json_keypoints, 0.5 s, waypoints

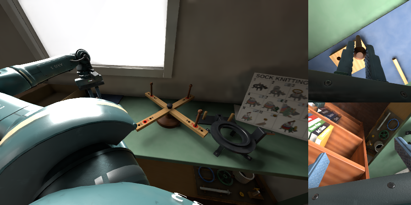R 398 -257 405, 0 0 -100, 0 100 0, 110. L 121 612 169, 0 -17 -99, -100 -3 0, 19. Base. Head 52 36. Camera 83 69 479, 50 64 -59, 79 -61 0
{"right": {"points": [398.3, -257.3, 525.3, 398.3, -322.3, 405.3, 398.3, -192.3, 405.2]}, "left": {"points": [120.7, 632.5, 287.5, 101.5, 611.7, 169.3, 140.1, 612.9, 169.2]}, "base": [0.0, 0.0, 0.000], "head": [0.912, 0.630]}

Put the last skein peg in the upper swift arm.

{"right": {"points": [398.4, -257.0, 525.4, 398.4, -322.0, 405.4, 398.4, -192.0, 405.4]}, "left": {"points": [235.6, 461.0, 326.4, 216.7, 447.7, 208.2, 234.8, 437.8, 208.2]}}
